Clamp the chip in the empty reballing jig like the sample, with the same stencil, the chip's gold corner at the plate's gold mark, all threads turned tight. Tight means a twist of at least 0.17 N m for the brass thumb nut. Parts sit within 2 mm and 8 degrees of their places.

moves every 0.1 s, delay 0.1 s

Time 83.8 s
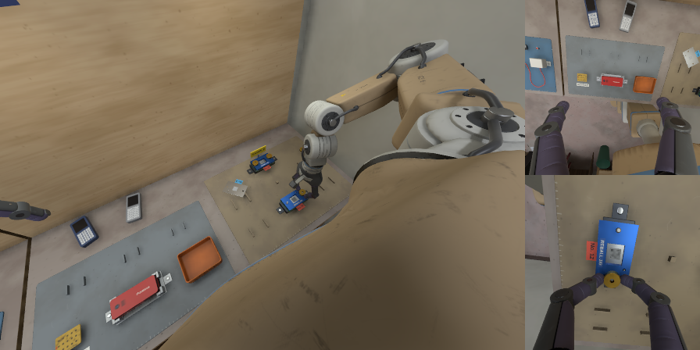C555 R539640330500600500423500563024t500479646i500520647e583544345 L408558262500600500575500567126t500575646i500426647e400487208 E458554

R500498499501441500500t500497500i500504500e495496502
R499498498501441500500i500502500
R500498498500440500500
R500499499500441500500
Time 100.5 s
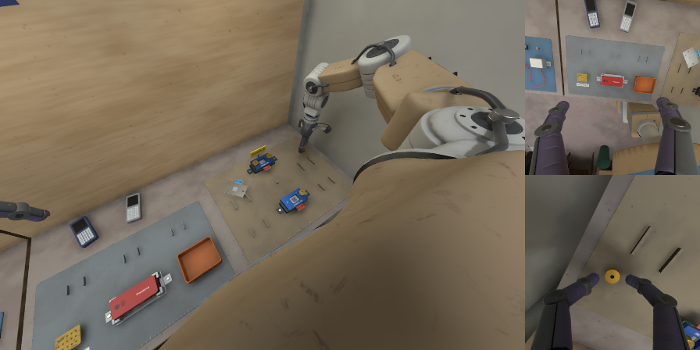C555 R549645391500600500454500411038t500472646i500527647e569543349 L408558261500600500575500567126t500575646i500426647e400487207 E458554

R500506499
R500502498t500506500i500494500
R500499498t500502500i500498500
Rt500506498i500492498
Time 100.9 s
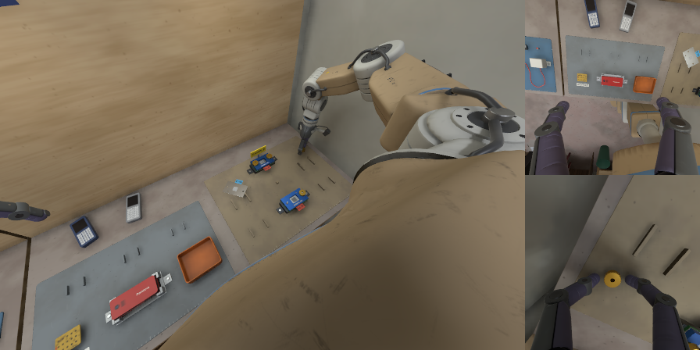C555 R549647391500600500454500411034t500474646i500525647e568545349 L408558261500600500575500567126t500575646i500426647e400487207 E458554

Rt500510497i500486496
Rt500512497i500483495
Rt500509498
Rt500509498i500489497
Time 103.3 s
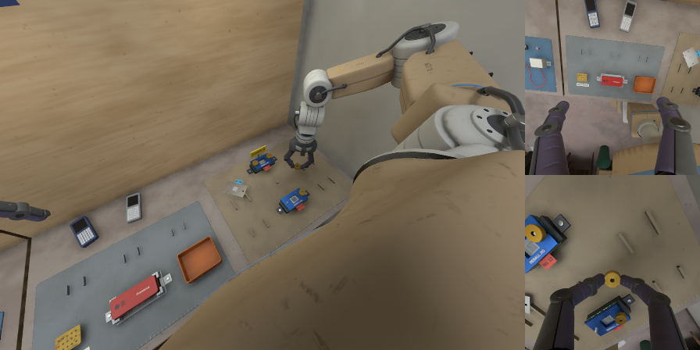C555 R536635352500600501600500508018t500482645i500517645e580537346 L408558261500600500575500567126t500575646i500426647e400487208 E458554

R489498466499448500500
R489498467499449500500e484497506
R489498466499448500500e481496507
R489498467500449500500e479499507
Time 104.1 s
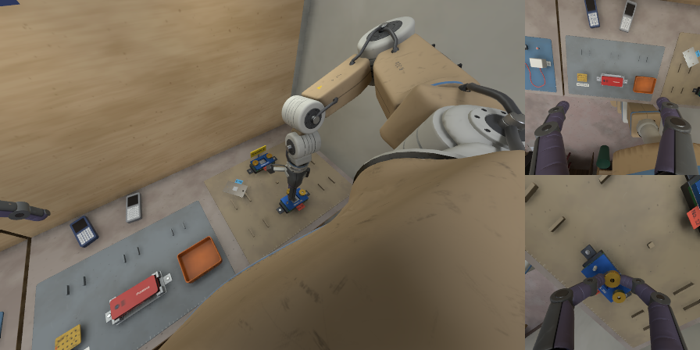C555 R527635326500600500503500600018t500482645i500517645e565537350 L408558261500600500575500567126t500575646i500426647e400487208 E458554

R495500484500477500500
R498502491499488500500
R500503496
R500501499
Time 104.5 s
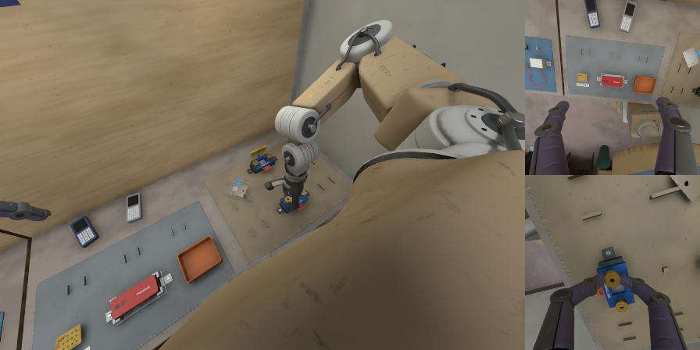C555 R525636320500600500472500596018t500482645i500517645e558538351 L408558261500600500575500567126t500575646i500426647e400487208 E458554

hold
hold
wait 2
R500499499500502500500
R501500499500504500500
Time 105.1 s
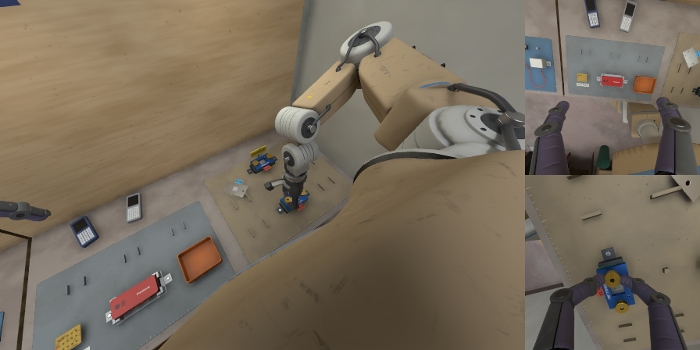C555 R525637320500600500472500596018t500482645i500517645e558539351 L408558261500600500575500567126t500575646i500426647e400487208 E458554

R501501498
R500502498501502500500
R500503499
R500503499
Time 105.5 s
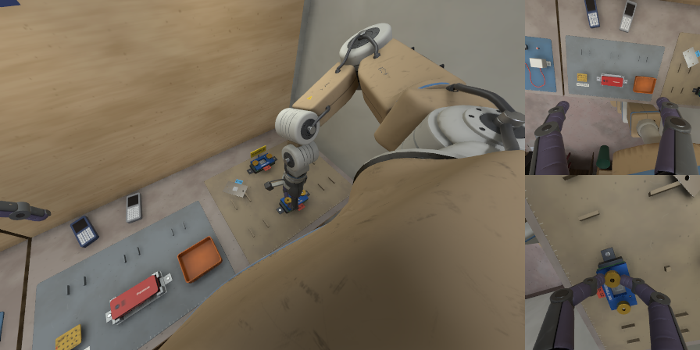C555 R525638320500600500477500597018t500482645i500517645e557540351 L408558261500600500575500567126t500575646i500426647e400487208 E458554

R500501499
hold
hold
R500500499i500487496
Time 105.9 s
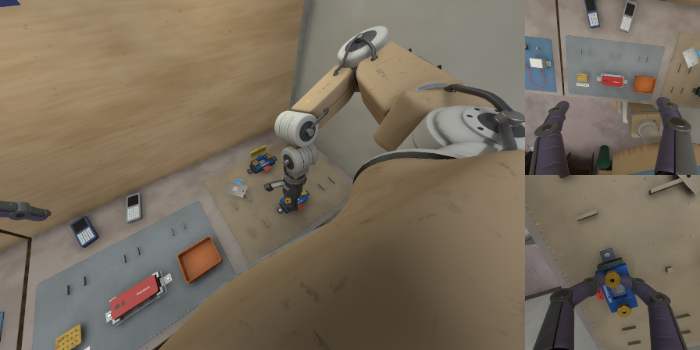C555 R525639320500600500477500597018t500482645i500517645e557541351 L408558261500600500575500567126t500575646i500426647e400487208 E458554

R500501499
R500501499t500508497i500488496
R500501499500504501500i500489496
R500500499500524501500
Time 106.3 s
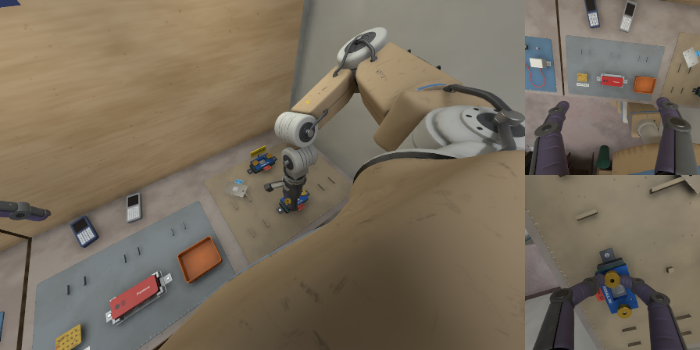C555 R525640320500600500478500597018t500482645i500517645e557541351 L408558262500600500575500567126t500575646i500426647e400487208 E458554

R500500499500546500500
R500500498500557500500e498500501
R500500498500560500500
R500500498500559500500
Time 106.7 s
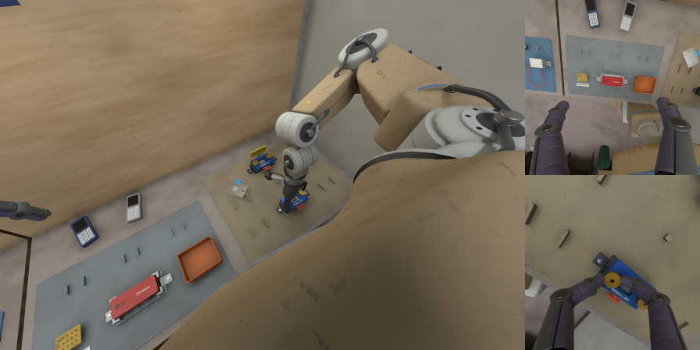C555 R525640320500600500554500584018t500482645i500517645e558542351 L408558262500600500575500567126t500575646i500426647e400487208 E458554

R500500498500558500500t500507498i500490497
R500500498500558500500e499500501
R500500498500560500500
R500500499500560500500
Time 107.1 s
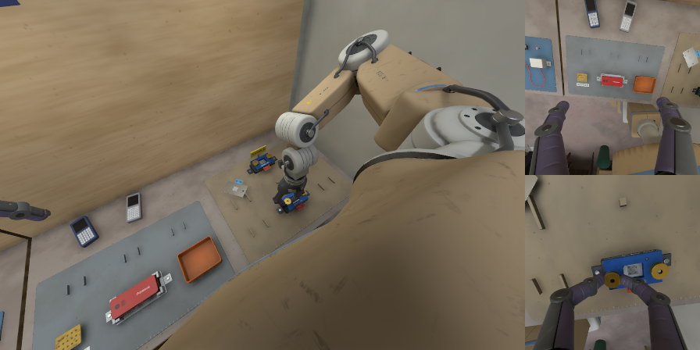C555 R525640320500600500599500514018t500482645i500517646e558542351 L408558262500600500575500567126t500575646i500426647e400487208 E458554

R500500499500560500500
R500500498500560500500e497500500
R500500498500559500500
R500500499500558500500
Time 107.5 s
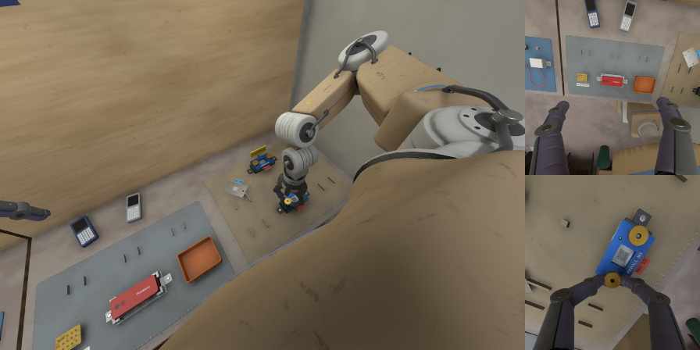C555 R525640320500600500573500432018t500482645i500517646e558542351 L408558262500600500575500567126t500575646i500426647e400487208 E458554

R500500499500559500500
R500500499500559500500e499501500
R500500499499559500500
R500500499499559500500
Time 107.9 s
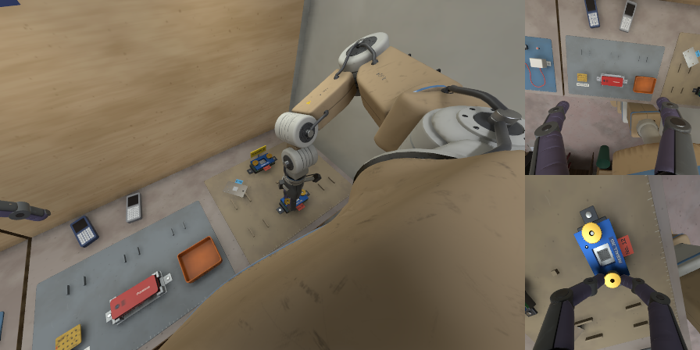C555 R525640320500600500495500400018t500482645i500517646e559543351 L408558262500600500575500567126t500575646i500426647e400487208 E458554

R500500499500560500500e498501499
R500500499500559500500
R500500499500559500500
R500500499500560500500
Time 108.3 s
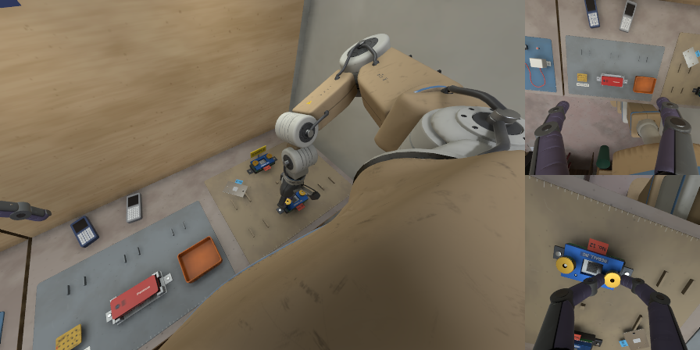C555 R525640320500600500426500432018t500482645i500517646e559543351 L408559262500600500575500567126t500575646i500426647e400487208 E458554

R500500499500559500500e498500500
R500500499500559500500
R500500499500560500500
R500500499500559500500
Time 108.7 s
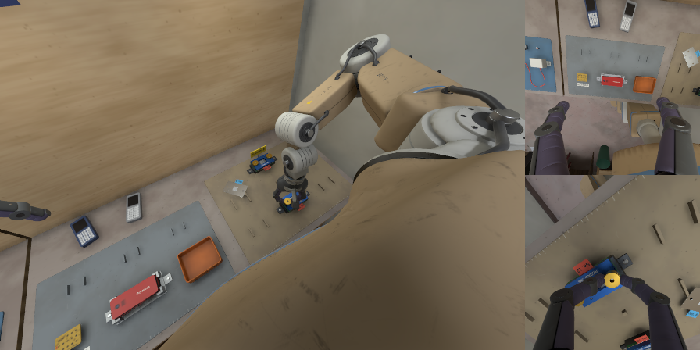C555 R525640320500600500403500525018t500482645i500517645e559544351 L408558262500600500575500567126t500575646i500426647e400487208 E458554

R500500499500555500500e500500501
R500500499500534500500
R500500499500514500500
hold
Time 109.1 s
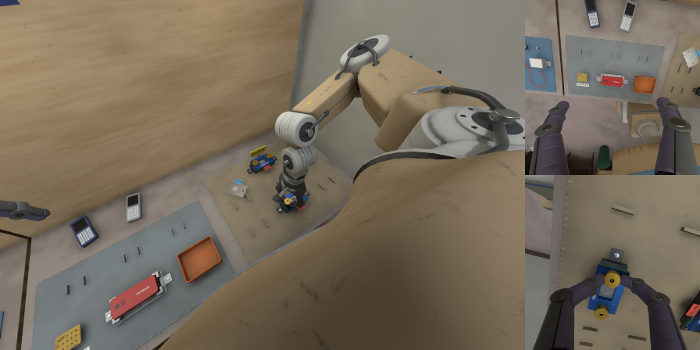C555 R525640320500600500428500570018t500482645i500517645e559544351 L408558262500600500575500567126t500575646i500426647e400487208 E458554

hold
Rt500505498i500492497
R500500499500496500500t500502499i500497499
R500500499500475500500t500499500i500501500
R500499498500453500500t500497500i500503500
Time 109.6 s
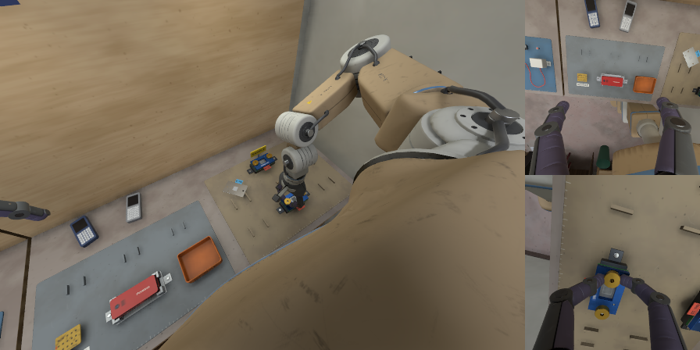C555 R525640320500600500427500569019t500481645i500517645e559544351 L408558262500600500575500567126t500575646i500426647e400487208 E458554

R500499498500443500500t500497500i500504500
R500499498500440500500e498498501
R501499499500441500500t500499500
R500498499500440500500t500499501i500502501
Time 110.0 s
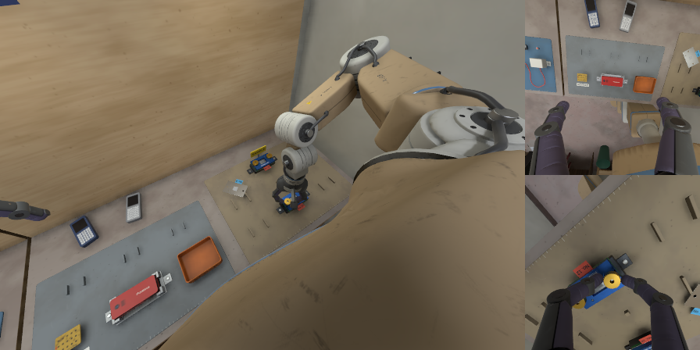C555 R525640320500600500401500486026t500478645i500521645e559544351 L408558261500600500575500567126t500575646i500426647e400487208 E458554

R500499498500442500500t500498501i500502501e498498501
R500499498500440500500i500502501
R500498499500441500500
R500498499500441500500i500501500e498498500
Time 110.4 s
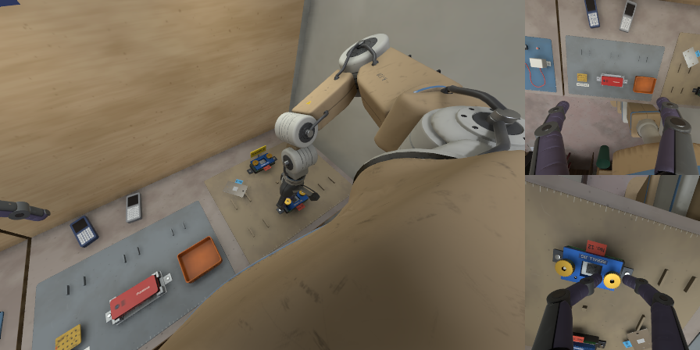C555 R525640320500600500449500414030t500476646i500523646e559543351 L408558261500600500575500567126t500575646i500426647e400487208 E458554

R501499499500441500500
R500499499500440500500
R500499499500440500500e498498501
R500499499500440500500
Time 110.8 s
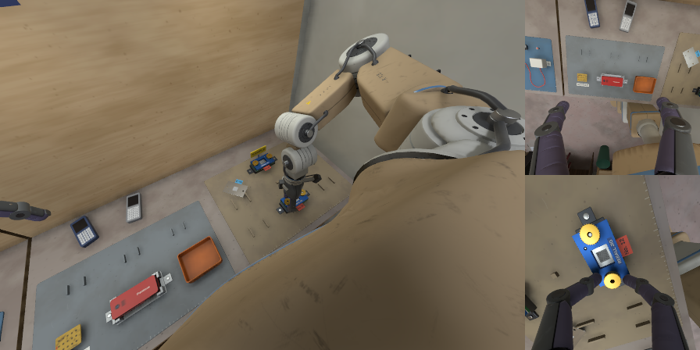C555 R525640320500600500523499403031t500476646i500523646e559543351 L408558261500600500575500567126t500575646i500426647e400487208 E458554

R500498499500442501500
R500498499500440501500e499498499
R500499499501441500500
R500499498501440500500
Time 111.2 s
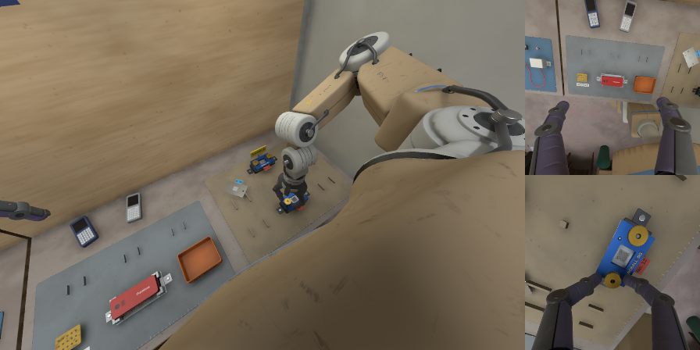C555 R525640320500600500595500468031t500476646i500523646e558542351 L408558261500600500575500567126t500575646i500426647e400487208 E458554

R501498498500440500500
R501498499500441500500e498497499
R500499499500442500500
R500499499500441500500t500505500i500495500
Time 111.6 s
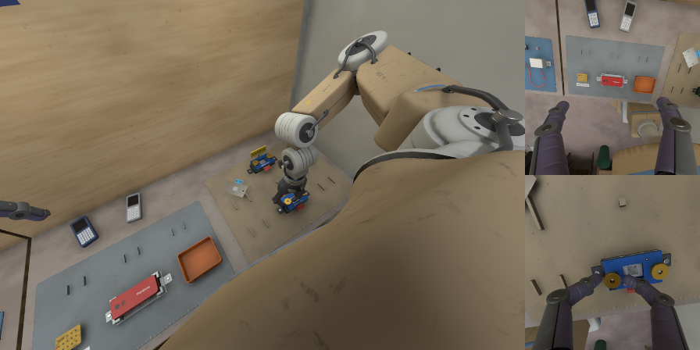C555 R525640320500600500584500555031t500476646i500523646e557542351 L408558261500600500575500567126t500575646i500426647e400487208 E458554

R500499499500441500500
R500498498500441500500t500505500e498498500
R501498498500441500500t500502500
R501499499500444500500t500504498i500495498
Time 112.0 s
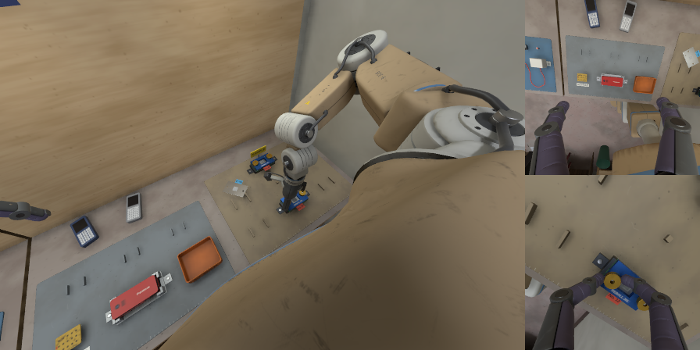C555 R525640320500600500522500598023t500480646i500520647e557542351 L408558261500600500575500567126t500575646i500426647e400487208 E458554

R500499499500465500500t500506498i500491497
R500498499500492500500t500508497i500488496
R500498499500523500500e498496501
R500498499500547500500t500509497i500489496
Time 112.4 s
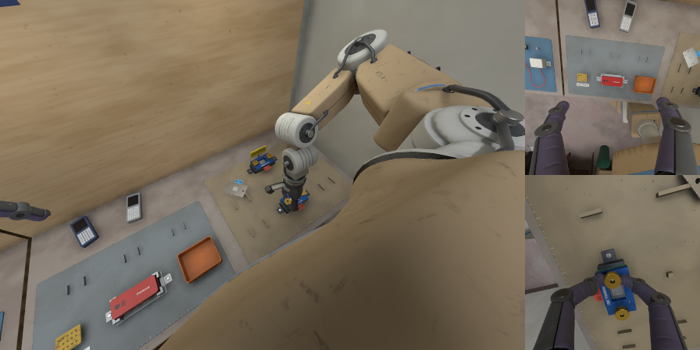C555 R525640320500600500471500596019t500482646i500518646e558542351 L408558261500600500575500567126t500575646i500426647e400487208 E458554

R500498499500557500500
R500499499500560500500
R500498499500559500500i500489496
R500498499500559500500e498499499
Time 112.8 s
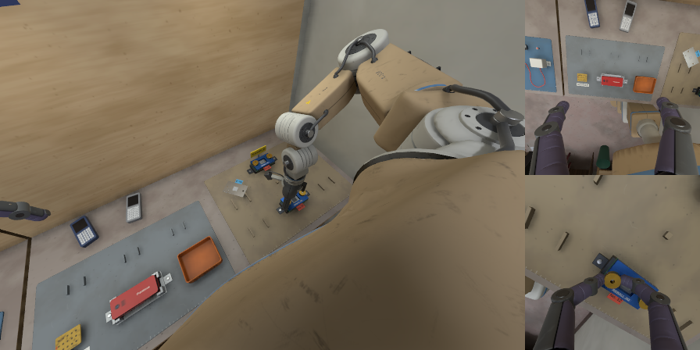C555 R525640320500600500557500582018t500482646i500517646e558542351 L408558261500600500575500567126t500575646i500426647e400487208 E458554

R500499499500559500500
R500498499501560500500
R500498499501561499500
R500498498500559500500e498499500
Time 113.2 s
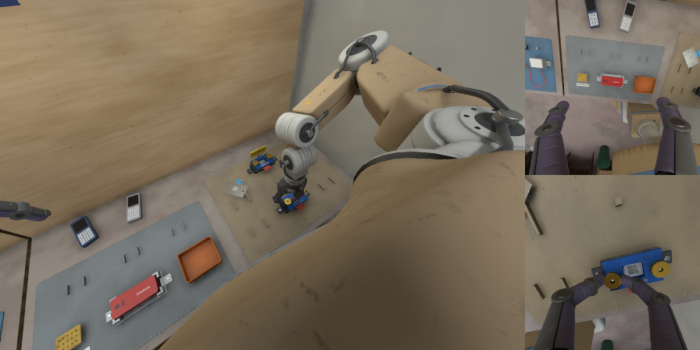C555 R525640320500600500598500518018t500482646i500517646e558542351 L408558261500600500575500567126t500575646i500426647e400487208 E458554

R500498499500559500500
R500498499500559500500
R500498498500560500500
R500498498500559500500e500500500
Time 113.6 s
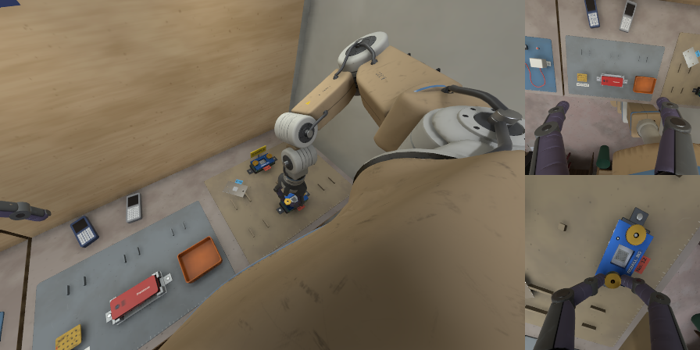C555 R525640320500600500576500435018t500483646i500518646e558543351 L408558261500600500575500567126t500575646i500426647e400487208 E458554

R500498499500560500500
R500498499500560500500
R500498498500559500500e499499500
R500498498500558500500
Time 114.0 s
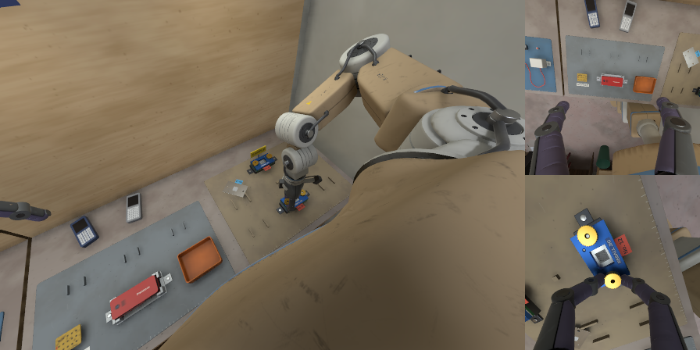C555 R525640320500600500496500400018t500483646i500518646e559544351 L408558261500600500575500567126t500575646i500426647e400487208 E458554

R500498499500559500500
R500498499500559500500
R500498499500560500500e499499500
R500498499500560500500
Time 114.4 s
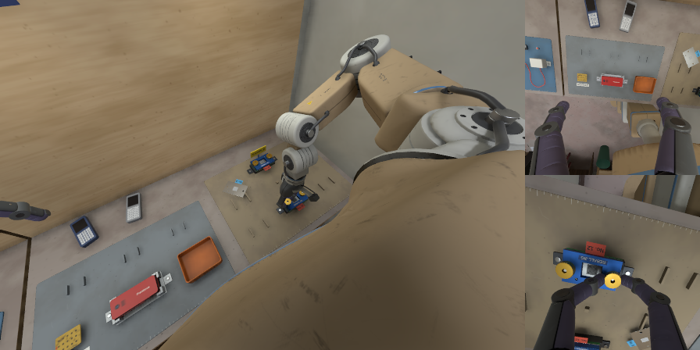C555 R525640320500600500420500439018t500483646i500518646e560544351 L408558261500600500575500567126t500575646i500426647e400487208 E458554

R500498499500559500500
R500498499500559500500
R500498499500560500500
R500498499500555500500e498497500
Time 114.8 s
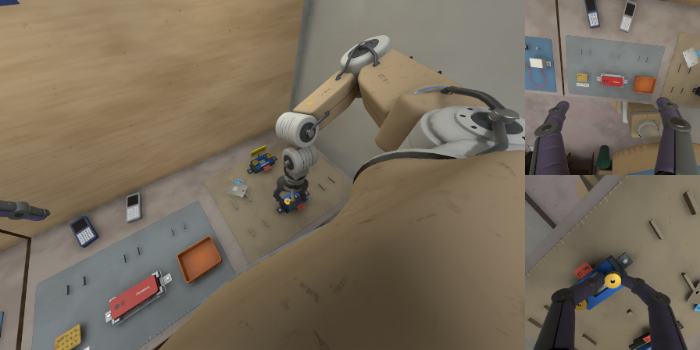C555 R525640320500600500407500536018t500483646i500517646e560544351 L408558261500600500575500567126t500575646i500426647e400487208 E458554

R500498499500533500500
R499498499500512500500
R500498499
hold
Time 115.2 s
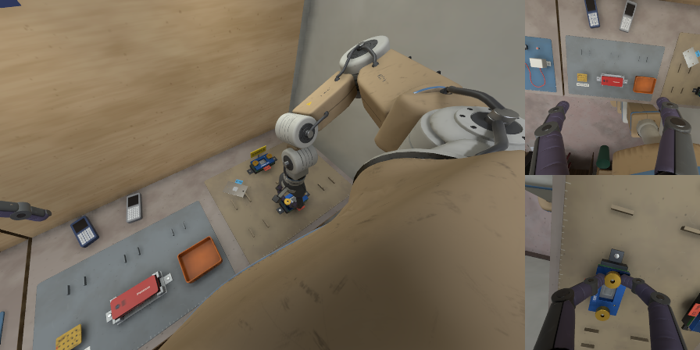C555 R525640320500600500429500571018t500482646i500517646e559544351 L408559262500600500575500567126t500575646i500426647e400487208 E458554

Rt500506498i500491497
Rt500502499i500497499
R500498499500496500500t500499500i500501500
R500498499500475500500t500497500i500503500
R500499499500453500500t500496500i500505500
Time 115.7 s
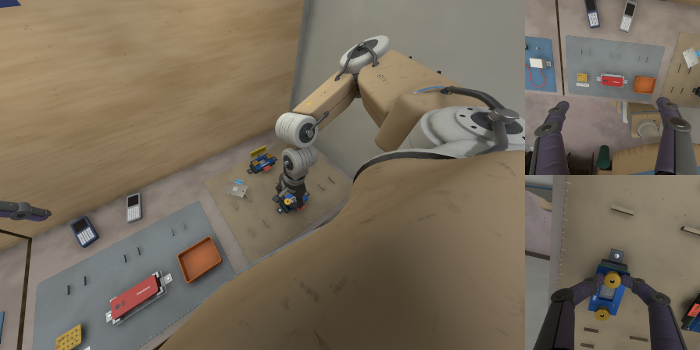C555 R525640320500600500424500565021t500481646i500519646e560544351 L408559262500600500575500567126t500575646i500426647e400487208 E458554

R500499499500443500500i500504500
R500498498500442500500t500498500i500502500
R500498498500440500500t500498500i500501500e497497501
R501499499500440500500
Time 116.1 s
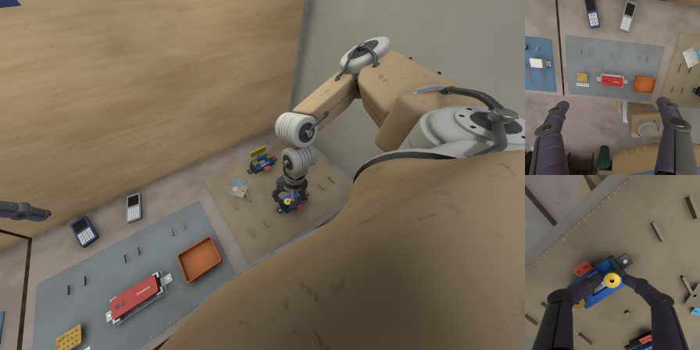C555 R525640320500600499400500498029t500477646i500522646e560544351 L408559261500600500575500567126t500575646i500426647e400487208 E458554

R500499499501441500500i500501500
R500499498500440500500
R500498498500440500500e499497502
R500498499500441500500
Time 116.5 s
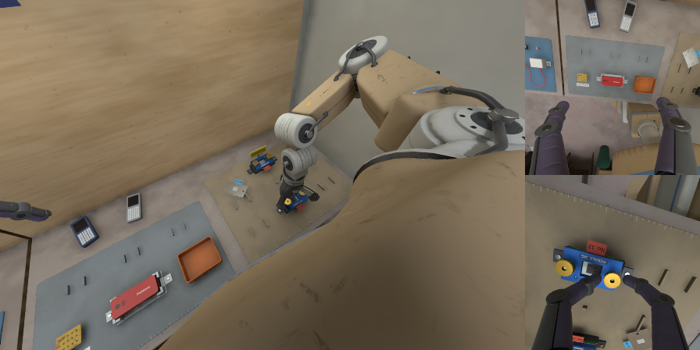C555 R525640320500600499449500414031t500476646i500523646e559544351 L408559261500600500575500567126t500575646i500426647e400487208 E458554

R500499499500441500500
R500499499500441500500e498499500
R501499499500442500500
R500498499500440500500
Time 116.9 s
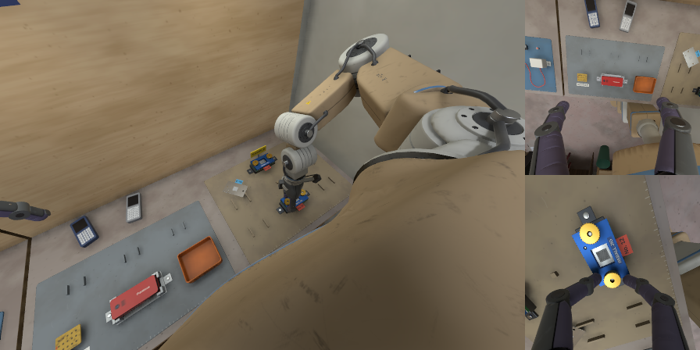C555 R525640320500600500524499403031t500476646i500523646e558543351 L408558261500600500575500567126t500575646i500426647e400487208 E458554

R500498499500441500500e497498500
R500499499500441501500
R500499499500442501500
R501499499500441500500e498497501
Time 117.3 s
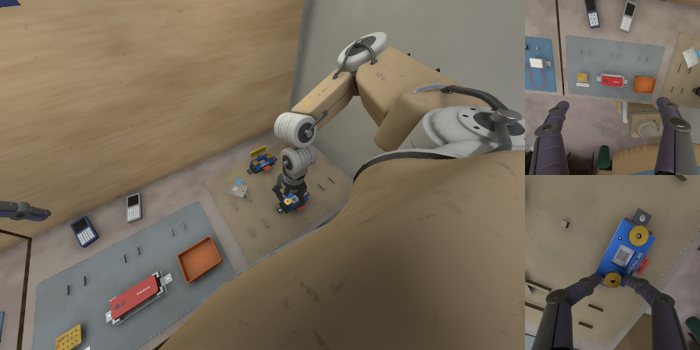C555 R525640320500600500591500458031t500476646i500523646e558543351 L408558261500600500575500567126t500575646i500426647e400487208 E458554

R500498498500441500500
R500498498500441500500
R500498499500440500500
R500499499500440501500t500505500i500496500e499496500
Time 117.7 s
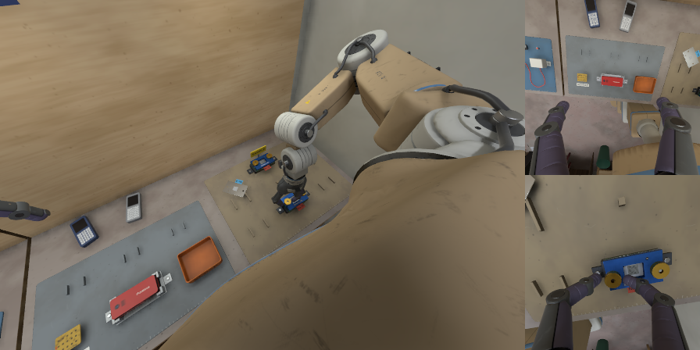C555 R525640320500600500590500544031t500476646i500523646e558542351 L408558261500600500575500567126t500575646i500426647e400487208 E458554

R500499499500441501500
R501499499500442500500t500505500
R501498499500442500500t500504500i500496500
R500498499500444500500t500500499i500496501
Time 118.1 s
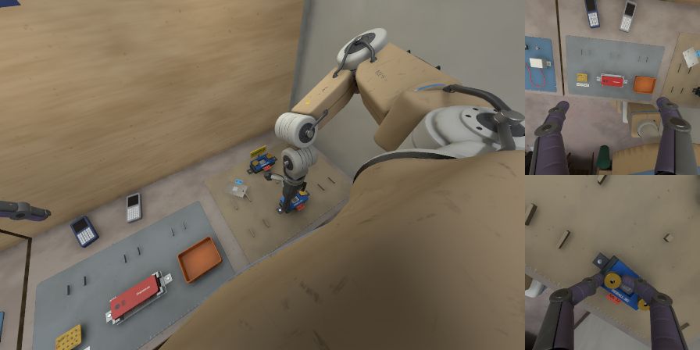C555 R525640320500600500511500599022t500481646i500520646e558542351 L408558261500600500575500567126t500575646i500426647e400487208 E458554

R500499499500465500500t500503499i500497499
R500499499500492500500t500506498i500493497
R500499499500523500500t500510497i500489495
R500499499500547500500t500509497e499499500
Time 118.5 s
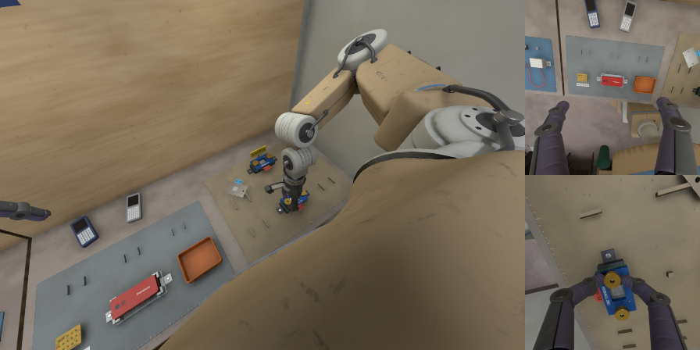C555 R525640320500600500472500596020t500481646i500518646e558542351 L408558261500600500575500567126t500575646i500426647e400487208 E458554

R500498499501557500500t500509497i500489496
R500498499501559500500
R500498499500559500500
R501498499500560500500e499499499
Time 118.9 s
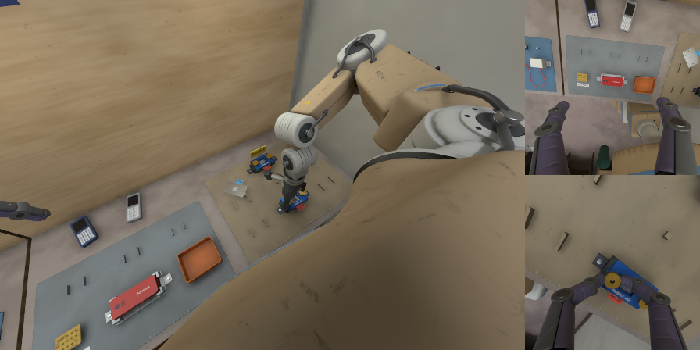C555 R525640320500600500547500588019t500482646i500518646e558542351 L408558261500600500575500567126t500575646i500426647e400487208 E458554

R500499499500559500500
R500498499500559500500
R500498498500560500500
R500499498501559500500e497500501
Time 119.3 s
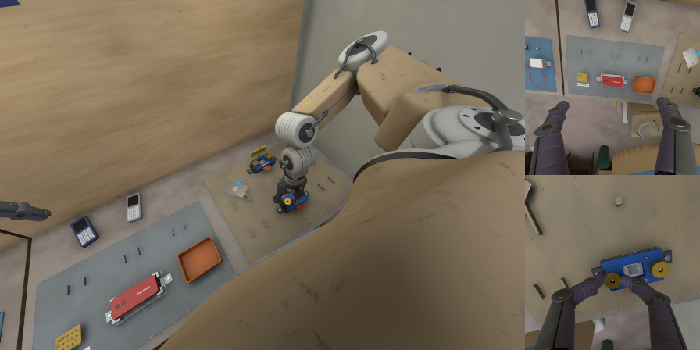C555 R525640320500600500598500518019t500482646i500518646e559543351 L408558262500600500575500567126t500575646i500426647e400487208 E458554

R500498499500560499500
R500498499500559499500
R500499498500560500500
R500498498500560500500e500499500
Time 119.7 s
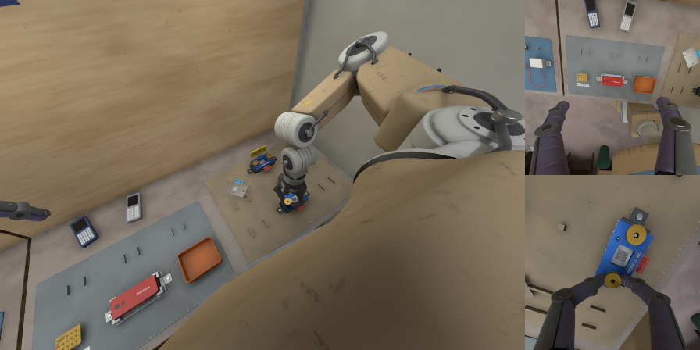C555 R525640320500600500576499435019t500483646i500518646e558543351 L408558261500600500575500567126t500575646i500426647e400487208 E458554

R500498498500559500500
R500498498500559500500
R500498498500558500500
R500498498500559500500e497499499
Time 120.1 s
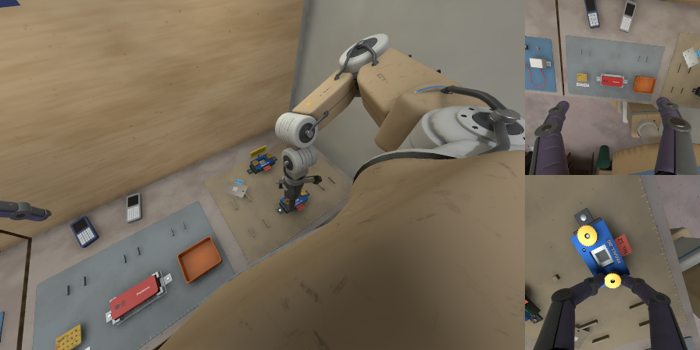C555 R525640320500600500486500401019t500482646i500518646e559544351 L408558261500600500575500567126t500575646i500426647e400487208 E458554

R500498499500560500500
R500498499500559500500
R500498499500560500500
R500498499500559500500e499499500
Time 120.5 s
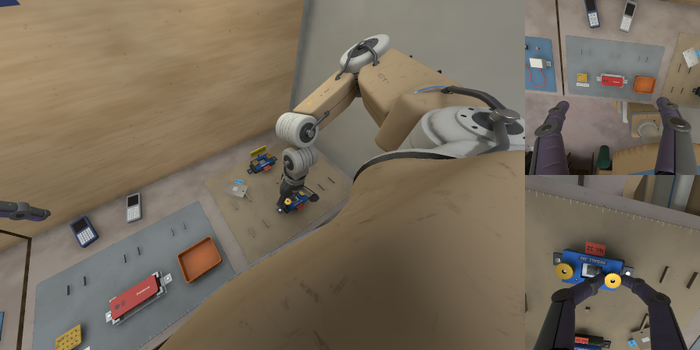C555 R525640320500600500413500450019t500483646i500518646e560544351 L408558261500600500575500567126t500575646i500426647e400487208 E458554

R499498499500558500500
R499498499500559500500
R500498499500559500500
R500498499500556500500e499499500
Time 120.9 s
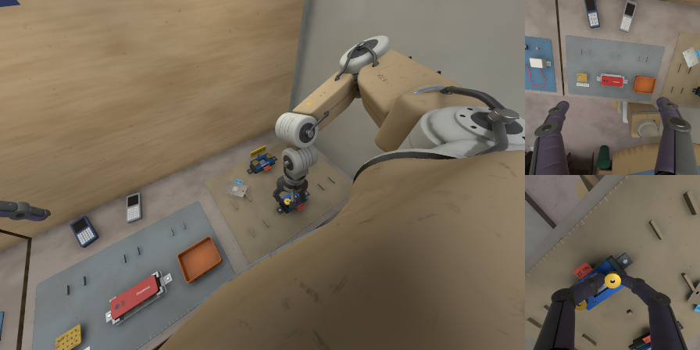C555 R525640320500600500403500525019t500482646i500518646e559544351 L408558261500600500575500567126t500575646i500426647e400487208 E458554

R500498499500534500500
R500498499500512500500
hold
hold
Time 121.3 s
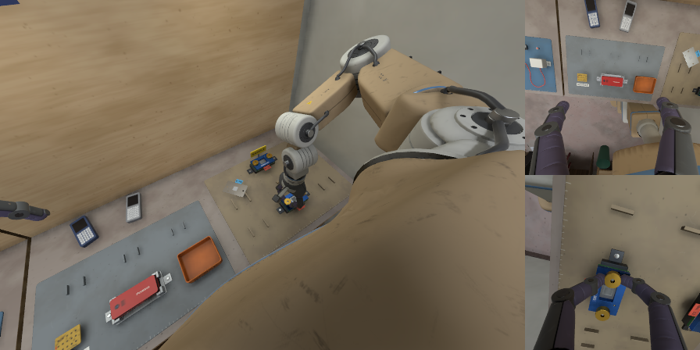C555 R525640320500600500429500571019t500482646i500518646e559544351 L408558262500600500575500567126t500575646i500426647e400487208 E458554

Rt500506498i500491497
R500498499500496500500t500502499i500497499
R500498499500475500500t500499500i500501500
R500498499501453500500t500497500i500503500
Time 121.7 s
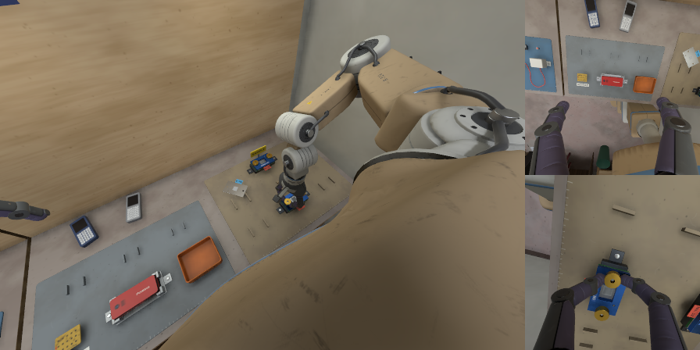C555 R525640320500600500424500565020t500481646i500518646e560544351 L408558262500600500575500567126t500575646i500426647e400487208 E458554

R500499499501443500500t500496500i500504500
R500499499500441500500e499497501
R500499499500442500500t500498500
R500498498500440500500t500498500
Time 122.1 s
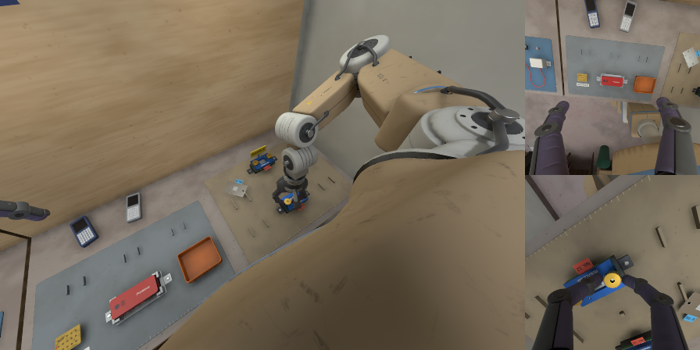C555 R525640320500600500403500475028t500477646i500522646e559544351 L408558261500600500575500567126t500575646i500426647e400487208 E458554

R501498498500441500500i500501500
R501499499500442500500e498497500
R500499499500440500500
R500498499500440500500i500501500
